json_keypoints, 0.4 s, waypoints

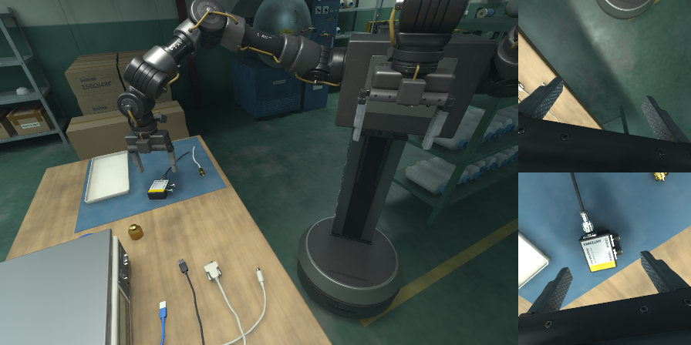R 476 -676 95, 2 1 -100, -34 94 0, 96. L 491 -62 297, 0 0 -100, 0 100 0, 110. Camera 961 -152 513, -77 -29 -57, -34 94 -3
{"right": {"points": [473.1, -677.1, 215.0, 495.1, -730.6, 94.9, 456.1, -621.4, 95.2]}, "left": {"points": [491.0, -61.6, 417.0, 491.0, 3.4, 297.0, 491.1, -126.6, 297.0]}}

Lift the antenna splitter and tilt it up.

{"right": {"points": [509.8, -674.4, 168.8, 532.4, -727.7, 48.8, 492.5, -618.7, 49.0]}, "left": {"points": [491.0, -61.9, 416.7, 491.0, 3.1, 296.7, 491.1, -126.9, 296.7]}}
